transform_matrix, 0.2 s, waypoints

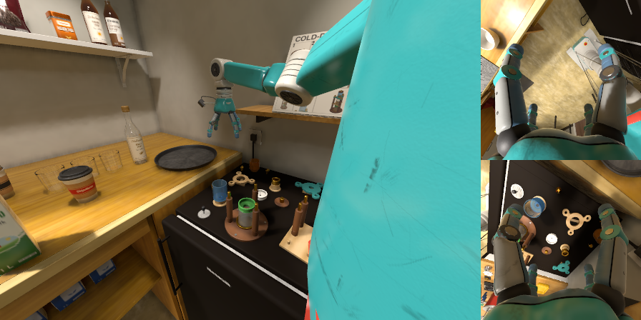R 510 -579 277, 0 0 -100, -31 -95 0, 126, tips 0 -72 123, 73 0 123, 0 73 123, -73 0 123. L 478 103 428, 0 0 -100, 0 -100 0, 126, tips 0 73 123, 73 0 123, 0 -73 123, -73 0 123. Base. Head -58 25. Camera 125 -78 444, 48 -77 -42, -85 -53 0
right matrix: 0.949 -0.314 0.001 0.510 -0.314 -0.949 -0.001 -0.579 0.002 0.001 -1.000 0.277; gripper: 0.126; thumb: 0.000 -0.072 0.123; index: 0.073 0.000 0.123; middle: 0.000 0.073 0.123; ring: -0.073 0.000 0.123
left matrix: 1.000 0.000 -0.002 0.478 0.000 -1.000 0.000 0.103 -0.002 0.000 -1.000 0.428; gripper: 0.126; thumb: 0.000 0.073 0.123; index: 0.073 0.000 0.123; middle: 0.000 -0.073 0.123; ring: -0.073 0.000 0.123
base: 0.000 0.000 0.000
head: -1.010 0.436

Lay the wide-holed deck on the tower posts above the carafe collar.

right matrix: 0.949 -0.314 0.002 0.509 -0.314 -0.949 -0.001 -0.579 0.002 0.001 -1.000 0.277; thumb: 0.000 -0.072 0.122
left matrix: 1.000 0.000 -0.001 0.478 0.000 -1.000 0.000 0.103 -0.001 0.000 -1.000 0.428
base: 0.007 0.000 -0.002
